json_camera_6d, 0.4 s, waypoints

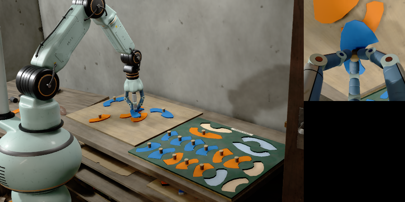R -80 30 1989, 6 93 36, 89 11 -44, 11, tips 0 -13 146, 12 7 146, -11 7 146. Base. Camera 817, -6 -93 -36
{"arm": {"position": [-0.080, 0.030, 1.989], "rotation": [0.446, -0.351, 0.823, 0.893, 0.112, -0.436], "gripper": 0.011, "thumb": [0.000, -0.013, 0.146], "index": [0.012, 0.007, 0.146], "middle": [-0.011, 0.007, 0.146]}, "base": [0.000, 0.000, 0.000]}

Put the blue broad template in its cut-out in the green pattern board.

{"arm": {"position": [-0.030, 0.059, 1.905], "rotation": [0.037, -0.359, 0.932, 0.997, -0.049, -0.058], "gripper": 0.000, "thumb": [0.000, -0.004, 0.141], "index": [0.000, -0.001, 0.139], "middle": [0.002, -0.001, 0.138]}, "base": [0.000, 0.001, 0.000]}
